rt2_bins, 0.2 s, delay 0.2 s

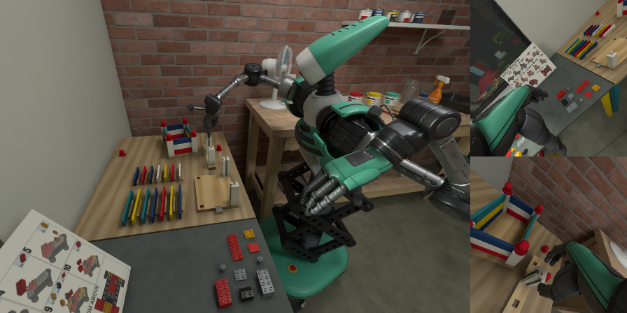R 534 -231 895, 0 0 -100, 16 -99 1, 44, tips 15 17 124, 24 76 125, 7 76 125, -10 40 66, -21 39 59. L 233 483 1068, 0 1 -100, -100 -1 0, 96, tips 15 12 123, 21 -106 124, 4 -106 125, -13 -107 122, -28 -104 102. Base. Camera 468 820 1385, -6 -85 -52, -100 6 3

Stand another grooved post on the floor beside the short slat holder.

0 129 128 118 128 128 128 139 128 128 128 128 128 128 128 128 128 128 128 128 128 128 128 128 128 128 128 128 128 0 128 128 128 128 128 128 128 128 128 128 128 128 128 128 128 128 128 128
